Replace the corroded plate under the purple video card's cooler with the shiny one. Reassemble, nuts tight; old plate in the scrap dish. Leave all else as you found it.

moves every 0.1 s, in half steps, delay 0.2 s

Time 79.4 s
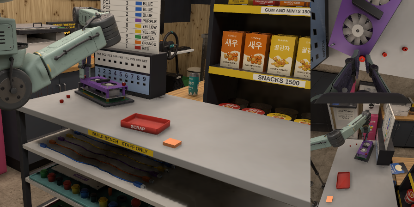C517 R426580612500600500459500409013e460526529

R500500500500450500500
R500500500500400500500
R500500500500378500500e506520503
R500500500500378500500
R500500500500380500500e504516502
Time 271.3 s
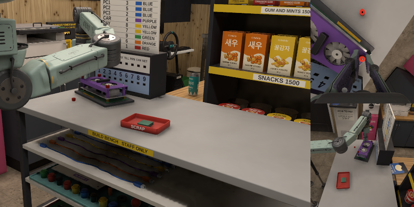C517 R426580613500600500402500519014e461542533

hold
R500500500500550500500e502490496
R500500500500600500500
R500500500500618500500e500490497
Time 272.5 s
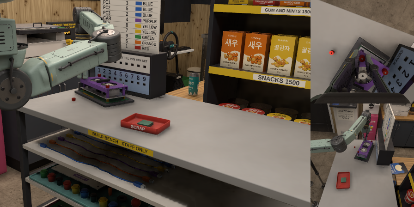C517 R426580612500600500562500579014e462538531

R501500501500620500500
R501500501500622500500e497486497
R501500501500624500500
R501500501500624500500e499484496
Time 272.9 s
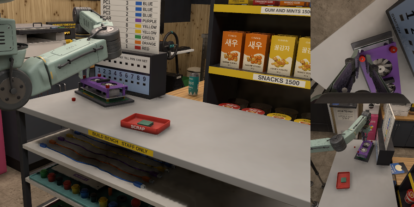C517 R426580612500600500599500513014e461535531

R501500501500622500500
R501500501500622500500e497482494
R501500501500620500500
R503500500500622500500e497480494
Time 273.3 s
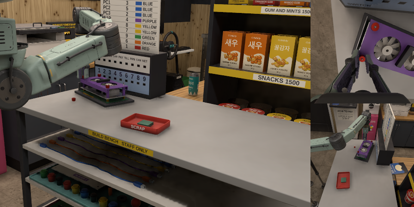C517 R426580612500600500564500423014e461532530

R503500500500624500500
R503500500500624500500e496480496
R501500501499622499500
R501500501499622499500e492480497
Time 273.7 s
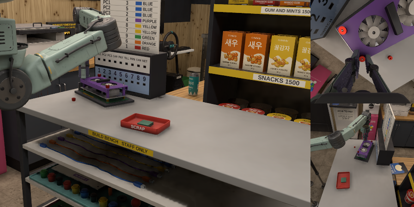C517 R426580612499600500490500400014e460528529

R501500499500612500510
R501500499500572500508
R500500500500528500500
hold
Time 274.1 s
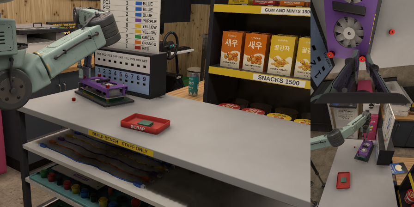C517 R426580612500600500424500435024e459525528

R500500500500492500500e497494500
R500500500500448500500e500502500
R500500500501404499500
R500500500501382499500e507520504
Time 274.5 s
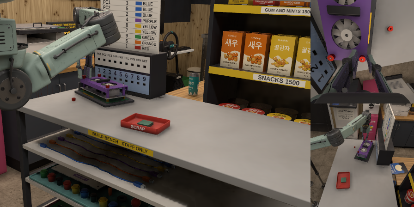C517 R426580612500600500433500425023e459525528

R501500499500378500500
R501500499499378499500e504518504
R501502501500378500500
R500500500500376500500e503512503
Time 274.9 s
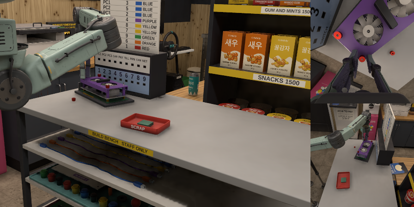C517 R426580612500600500515500401022e461529529

R501500501500378500500
R500498500501380499500
R500500500500380500500e501514504
R500502500500380500500
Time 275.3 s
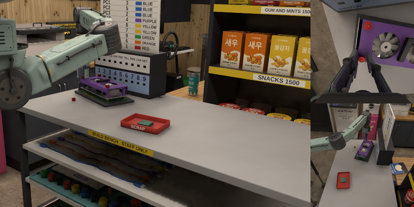C517 R426580612500600500592500461022e461533530

R500500500501378499500e500510506
R499500501501378499500
R499500501500378500500e498510504
R500502500499380499500
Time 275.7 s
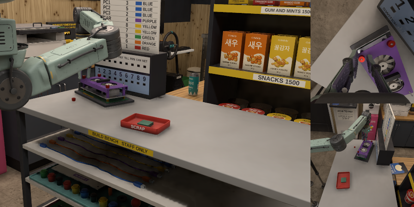C517 R426580612500600501593500537022e462536531

R500500500500376500500e500508503
R499500501500378500500
R500500500501378499500e501508501
R500502500501378499500
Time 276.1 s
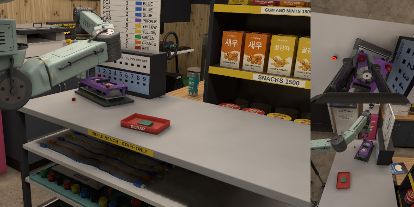C517 R426580613500600500518500598022e461538532

R500500500500378500500e498506504
R499500501500380500500
R499500501500376500500e500506500
R499500499500378500500
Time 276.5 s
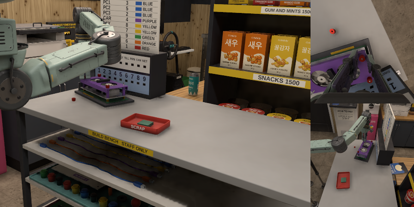C517 R426580613500600500444500583022e461540532

R500500497500378500500e500504503
R500500500500378500500
R500500500500384500486e500504500
R500500500500428500500
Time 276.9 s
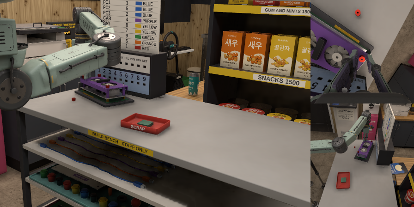C517 R426580612500600500400500507022e461542533

R501500499500470500500
hold
hold
R500500500500552500500
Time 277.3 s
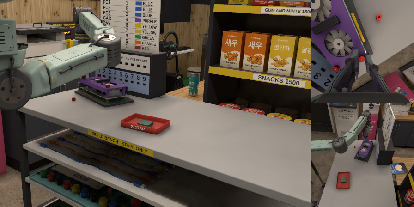C517 R426580612500600500403500474014e461542533

R500500500500600500500e500486497
R501500501500622500500e499466493
R501500501500622500500e499468493
R501500501500624500500
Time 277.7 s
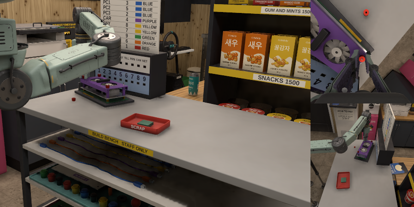C517 R426580612500600500409500541014e461539532

R501500501500624500500e500486494
R501500501500624500500
R501500501499624499500e497484494
R501500501499620499500
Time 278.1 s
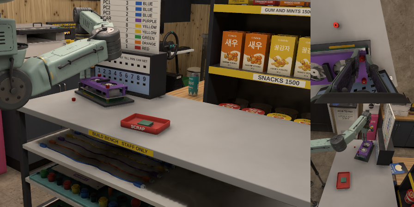C517 R426580612500600500476500597014e461536531

R501500501500622500500e497484497
R501500501500622500500
R501500501500622500500
R501500501500624500500
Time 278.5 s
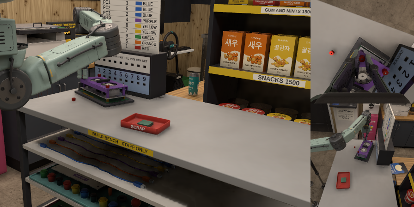C517 R426580612500600500551500586014e461533530

R501500501500622500500e499488496
R501500501500622500500
R501500501500624500500e497482494
R501500501500622500500
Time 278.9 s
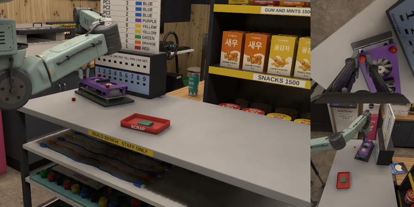C517 R426580612500600500599500512014e461531530

R501500501500620500500e495480494
R501500501500622500500
R501500501500624500500
R501500501500622500500
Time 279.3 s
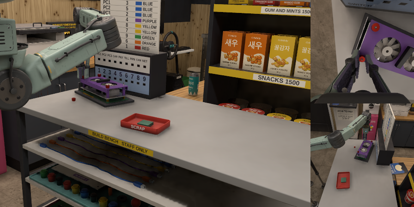C517 R426580612499600500564500423014e460527529

R500500500500626500500e501500501
R500500500499622499500
R500500500500624500500
R501500501501624499500
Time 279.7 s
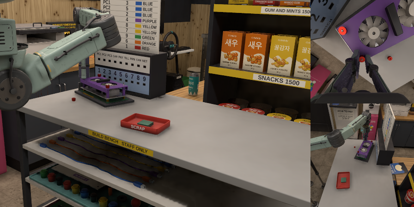C517 R426580612500600500481499402014e460527529

R501500501500618500500e493480496
R501500501500572500500
R501500501500528500500
hold
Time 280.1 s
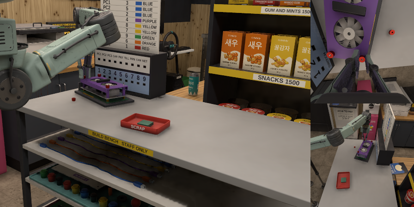C517 R426580612500600500424500435013e459524528

hold
R501500501501500499515
hold
hold
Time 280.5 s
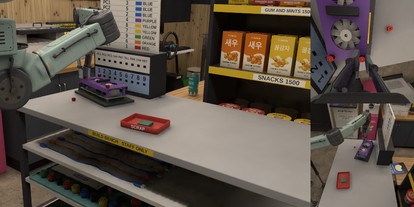C517 R426580612500600500423500436013e459524528

hold
hold
hold
R499492499500476500500
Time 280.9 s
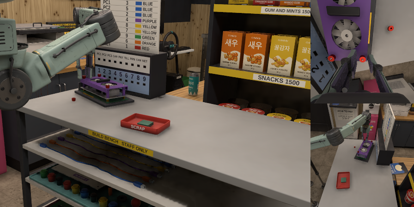C517 R426580612500600501423500436028e459524528

R499478499500430500500
R499468493500402500500e501502501
R496462479499396499503e506494492
R493468457499396499500e521494478
